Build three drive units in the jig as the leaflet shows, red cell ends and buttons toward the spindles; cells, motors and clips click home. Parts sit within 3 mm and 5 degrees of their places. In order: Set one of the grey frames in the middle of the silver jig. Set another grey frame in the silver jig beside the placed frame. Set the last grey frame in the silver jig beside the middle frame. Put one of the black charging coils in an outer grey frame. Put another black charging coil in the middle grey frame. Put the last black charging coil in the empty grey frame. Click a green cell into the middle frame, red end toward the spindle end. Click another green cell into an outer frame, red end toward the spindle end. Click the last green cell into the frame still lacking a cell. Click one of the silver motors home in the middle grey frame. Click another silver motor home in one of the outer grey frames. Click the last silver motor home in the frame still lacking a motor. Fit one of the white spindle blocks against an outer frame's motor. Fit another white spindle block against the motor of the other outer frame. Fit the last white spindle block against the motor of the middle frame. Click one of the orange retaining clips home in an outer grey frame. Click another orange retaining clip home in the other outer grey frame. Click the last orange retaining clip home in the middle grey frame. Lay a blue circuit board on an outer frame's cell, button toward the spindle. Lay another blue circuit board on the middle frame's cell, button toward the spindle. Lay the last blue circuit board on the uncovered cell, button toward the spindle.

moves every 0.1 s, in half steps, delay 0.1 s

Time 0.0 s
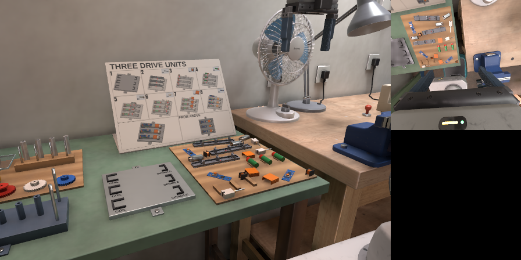C520 R563510411499600500594501533110e581449320

hold
R496500499
R488500499
R466500499500498500500
R437502497500496500500
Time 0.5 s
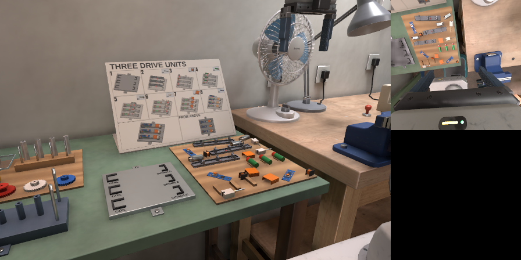C520 R561510411499600500594501533110e581449320

R406514493500494500500
R385532492500494500500
R388552491500494500500
R404566494
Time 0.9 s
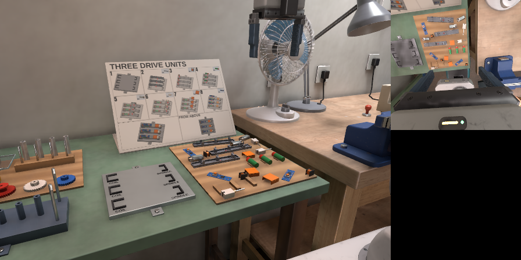C520 R541514410500600500593500537110e580449325

R435570495502496501500
R467570497
R488556499
R497536500
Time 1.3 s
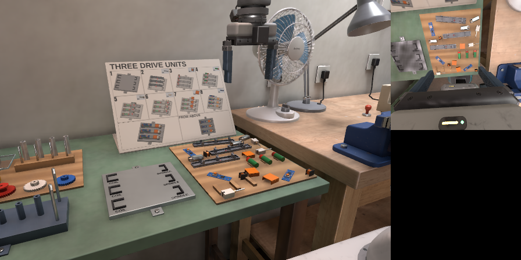C520 R529530409500600500592500539110e575450331

R500516500
hold
hold
R500500500
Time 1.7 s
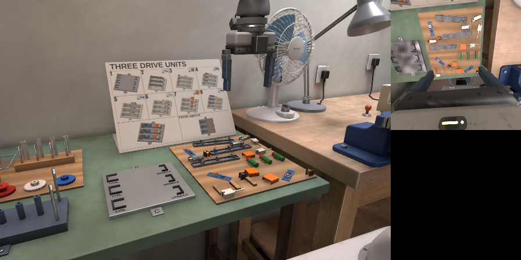C520 R529532409500600500592500539110e575450331

R500500500500500500460
R499500502500498500460
R497500508500492500460
R490500523500474500460
R481502544498452499460
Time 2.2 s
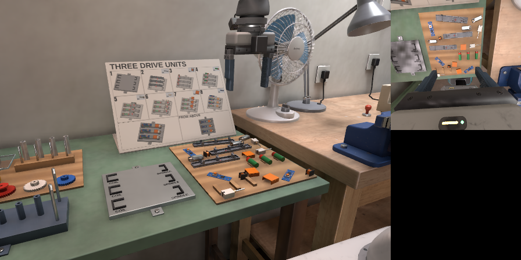C520 R528532409500600500591500541089e575450332

R471518564498432499460
R464540579500416500462
R461560586499406502500
R460574588500402500500
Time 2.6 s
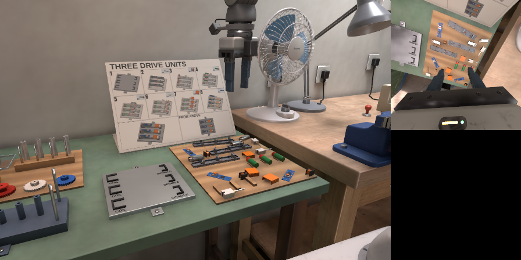C520 R523536422500600500563500578053e568453344

R462582585502406501500
R464584579502412501500
R473582565502430501500
R481584544502452501500
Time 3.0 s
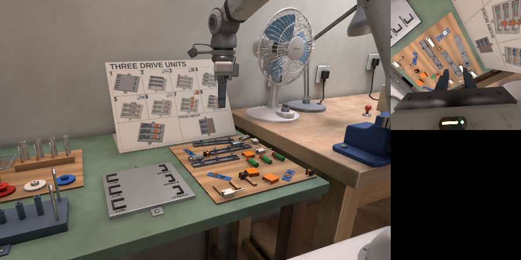C520 R514555441500600499492501600033e556464367

R490582523502472501500
R497578508
R499562502
R500540500
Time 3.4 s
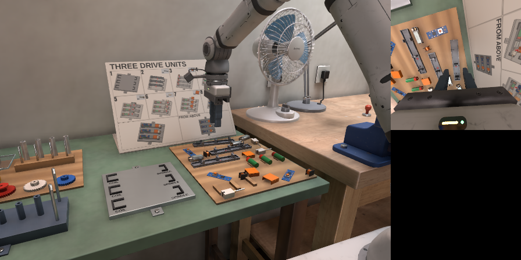C520 R512570446500600499475500597033e553469373

R500518500
R498506499
hold
R501500498
